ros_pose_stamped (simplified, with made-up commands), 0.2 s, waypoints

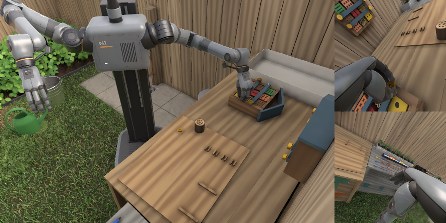R 450 -261 354, 0 1 -100, 94 34 1, 96, tips 17 -13 122, 29 106 123, 6 107 125, -18 107 121. L 209 623 98, -1 -1 -100, -98 -21 1, 16, tips 17 -30 123, 25 -61 124, 6 -62 125, -13 -41 58. Base. Camera 1196 232 946, -73 -1 -68, 3 100 -5
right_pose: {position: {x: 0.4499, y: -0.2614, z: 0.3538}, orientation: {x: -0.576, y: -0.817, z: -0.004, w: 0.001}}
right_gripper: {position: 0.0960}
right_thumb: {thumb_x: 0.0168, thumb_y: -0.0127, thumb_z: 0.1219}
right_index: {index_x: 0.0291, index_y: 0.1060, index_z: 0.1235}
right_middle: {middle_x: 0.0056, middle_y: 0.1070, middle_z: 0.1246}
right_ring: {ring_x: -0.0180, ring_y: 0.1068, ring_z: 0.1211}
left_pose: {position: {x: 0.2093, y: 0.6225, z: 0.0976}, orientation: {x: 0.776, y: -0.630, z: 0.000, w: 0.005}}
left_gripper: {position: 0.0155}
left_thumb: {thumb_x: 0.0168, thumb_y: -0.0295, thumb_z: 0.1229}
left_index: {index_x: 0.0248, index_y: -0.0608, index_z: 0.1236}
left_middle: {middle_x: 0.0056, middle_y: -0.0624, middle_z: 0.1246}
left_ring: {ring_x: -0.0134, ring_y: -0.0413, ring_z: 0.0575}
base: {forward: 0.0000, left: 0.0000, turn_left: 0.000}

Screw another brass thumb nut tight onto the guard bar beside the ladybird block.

right_pose: {position: {x: 0.4516, y: -0.2607, z: 0.3535}, orientation: {x: -0.579, y: -0.815, z: -0.003, w: -0.002}}
left_pose: {position: {x: 0.2092, y: 0.6205, z: 0.0976}, orientation: {x: 0.615, y: -0.789, z: 0.003, w: 0.006}}
left_gripper: {position: 0.0008}
left_thumb: {thumb_x: 0.0192, thumb_y: -0.0516, thumb_z: 0.1154}
left_index: {index_x: 0.0239, index_y: -0.0517, index_z: 0.1202}
left_middle: {middle_x: 0.0056, middle_y: -0.0500, middle_z: 0.1197}
left_ring: {ring_x: -0.0132, ring_y: -0.0409, ring_z: 0.0582}
